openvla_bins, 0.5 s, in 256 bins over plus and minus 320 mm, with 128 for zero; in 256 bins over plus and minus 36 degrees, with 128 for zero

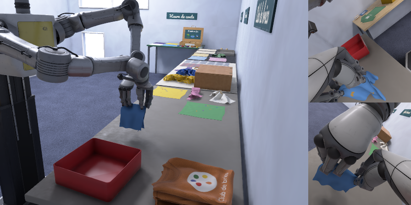R -55 15 1211, -3 94 34, 32 -31 89, 0, tips 17 39 135, 25 54 136, 5 53 136, -11 51 132. L -143 5 1229, -3 95 31, 31 -29 90, 0, tips 16 -38 135, 26 -53 135, 6 -54 136, -11 -51 132. Base. Camera 586, 3 -94 -33

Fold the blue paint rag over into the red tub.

128 115 118 128 128 128 0 128 128 128 128 128 128 128 128 128 128 128 128 128 115 118 128 128 128 0 128 128 128 128 128 128 128 128 128 128 128 128 128 128 128
